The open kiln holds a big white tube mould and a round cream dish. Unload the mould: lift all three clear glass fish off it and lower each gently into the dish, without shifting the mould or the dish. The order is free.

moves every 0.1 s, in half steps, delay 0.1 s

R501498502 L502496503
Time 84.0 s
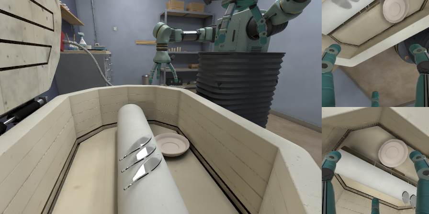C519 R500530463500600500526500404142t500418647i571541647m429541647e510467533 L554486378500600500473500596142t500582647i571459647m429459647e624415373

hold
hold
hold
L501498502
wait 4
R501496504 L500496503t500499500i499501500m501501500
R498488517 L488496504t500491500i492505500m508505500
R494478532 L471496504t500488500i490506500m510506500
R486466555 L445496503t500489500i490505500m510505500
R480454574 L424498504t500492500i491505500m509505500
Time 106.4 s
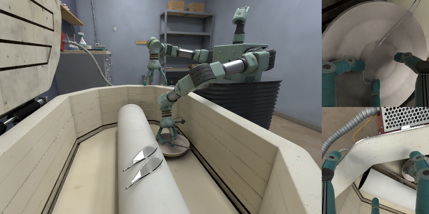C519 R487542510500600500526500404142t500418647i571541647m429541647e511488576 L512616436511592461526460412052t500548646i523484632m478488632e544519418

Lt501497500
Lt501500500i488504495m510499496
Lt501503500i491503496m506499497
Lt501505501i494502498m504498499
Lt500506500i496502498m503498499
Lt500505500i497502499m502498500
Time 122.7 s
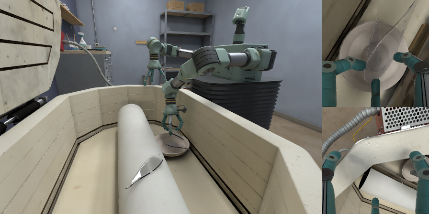C519 R487542510500600500526500404142t500418647i571541647m429541647e511488576 L515598438505593463480464409051t500548647i524486632m479489631e545502412

hold
Li485504493m512499496
hold
hold
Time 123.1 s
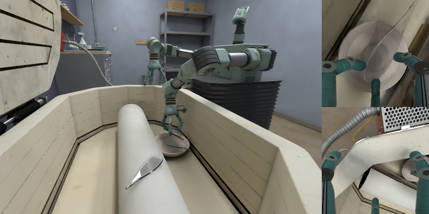C519 R487542510500600500526500404142t500418647i571541647m429541647e511488576 L515598437505593463480464409051t500548647i524486632m479488632e545502412

L502506499i485505492
L502516499498498501500m512500495
L500530500498496501500t501498499
L498540501500494503500t501498499
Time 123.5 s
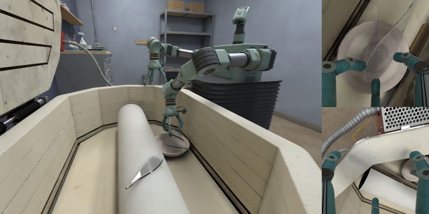C519 R487542510500600500526500404142t500418647i571541647m429541647e511488576 L515600437505592462481464409051t500548647i524486632m478488632e545505413

L498546501t501498499
L500546500t501498500
L500540500501498502500
L500536500
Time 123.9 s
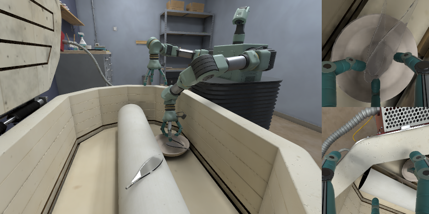C519 R487542510500600500526500404142t500418647i571541647m429541647e511488576 L514609437505593463483464408051t500548647i523486632m478488632e545511414

L500528500t501497500
L503524500t501497499
L502518499
L502512499i485505493
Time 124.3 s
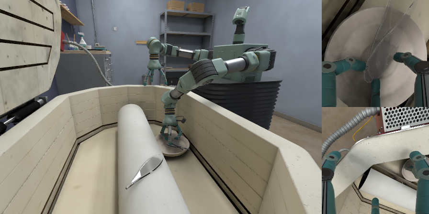C519 R487542510500600500526500404142t500418647i571541647m429541647e511488576 L514614437505593463484464408051t500548646i523486632m478488632e545515415

L500506500t501498500
Lt501498500m513500494
Lt501498500
Lt501498500
